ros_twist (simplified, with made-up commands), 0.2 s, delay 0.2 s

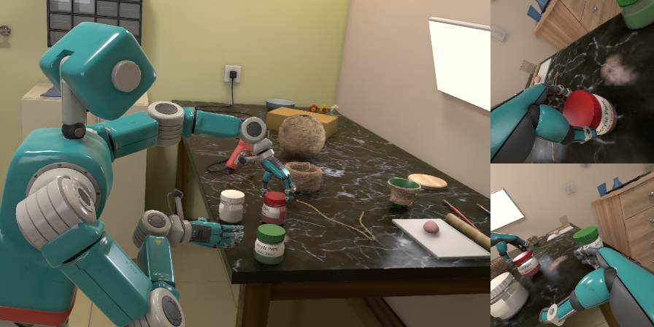R 352 106 47, 56 80 -20, 82 -57 0, 63, tips 10 -13 78, 14 76 78, 3 76 79, -8 76 77, -18 75 63. L 498 232 61, 0 0 -100, -80 59 0, 48, tips 11 -4 83, 15 -62 83, 3 -61 83, -8 -56 80, -18 -57 72. Camera 164 -834 476, 22 93 -29, 97 -20 9

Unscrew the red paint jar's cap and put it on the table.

right_twist: {linear: {x: -0.002, y: -0.001, z: 0.000}, angular: {x: -0.01, y: 0.02, z: 0.00}}
right_gripper: {position: 0.063}
right_thumb: {thumb_x: 0.000, thumb_y: 0.000, thumb_z: 0.000}
right_index: {index_x: 0.000, index_y: 0.000, index_z: 0.000}
right_middle: {middle_x: 0.000, middle_y: 0.000, middle_z: 0.000}
right_ring: {ring_x: 0.000, ring_y: 0.000, ring_z: 0.000}
right_little: {little_x: 0.000, little_y: 0.000, little_z: 0.000}
left_twist: {linear: {x: -0.034, y: -0.063, z: 0.037}, angular: {x: 0.00, y: 0.01, z: -0.81}}
left_gripper: {position: 0.033}
left_thumb: {thumb_x: 0.000, thumb_y: 0.000, thumb_z: 0.000}
left_index: {index_x: 0.000, index_y: 0.000, index_z: 0.000}
left_middle: {middle_x: 0.000, middle_y: 0.000, middle_z: 0.000}
left_ring: {ring_x: 0.001, ring_y: -0.015, ring_z: 0.004}
left_little: {little_x: 0.000, little_y: 0.000, little_z: 0.000}
